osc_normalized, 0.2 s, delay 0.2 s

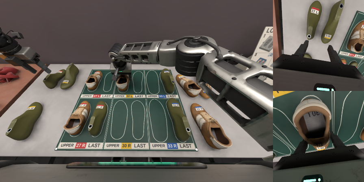R 538 84 31, 24 0 -97, 0 100 0, 72. L 481 494 138, 14 0 -99, 0 -100 0, 66. Base. Head 0 53. Camera 115 0 447, 61 0 -80, 0 -100 0

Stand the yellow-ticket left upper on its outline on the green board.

[0.000, 0.000, 0.000, 0.000, 0.000, 0.000, -0.65, 0.000, 0.000, 0.000, 0.000, 0.000, 0.000, -0.19, 0.000, 0.000, 0.000, 0.000, 0.000]
